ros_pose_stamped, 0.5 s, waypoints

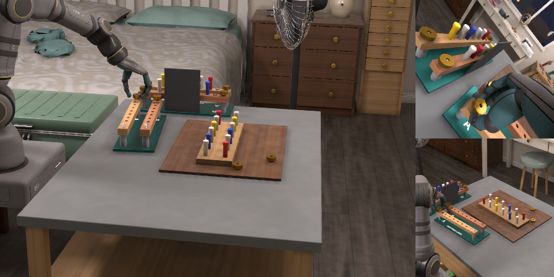R 347 335 80, -1 -1 -100, 97 23 -1, 27, tips 14 18 104, 17 58 105, 3 58 105. Base. Camera 834 -1588 662, -13 93 -34, 99 15 2
pose: {position: {x: 0.3470, y: 0.3353, z: 0.0801}, orientation: {x: -0.622, y: -0.783, z: 0.006, w: 0.001}}
gripper: {position: 0.0271}
thumb: {thumb_x: 0.0140, thumb_y: 0.0184, thumb_z: 0.1039}
index: {index_x: 0.0171, index_y: 0.0585, index_z: 0.1049}
middle: {middle_x: 0.0030, middle_y: 0.0578, middle_z: 0.1053}
base: {forward: 0.0000, left: 0.0000, turn_left: 0.000}

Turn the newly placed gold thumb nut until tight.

pose: {position: {x: 0.3474, y: 0.3356, z: 0.0813}, orientation: {x: -0.254, y: -0.967, z: -0.002, w: -0.002}}
gripper: {position: 0.0278}
thumb: {thumb_x: 0.0140, thumb_y: 0.0187, thumb_z: 0.1043}
index: {index_x: 0.0177, index_y: 0.0589, index_z: 0.1049}
middle: {middle_x: 0.0031, middle_y: 0.0594, middle_z: 0.1053}
base: {forward: -0.0001, left: 0.0001, turn_left: 0.000}
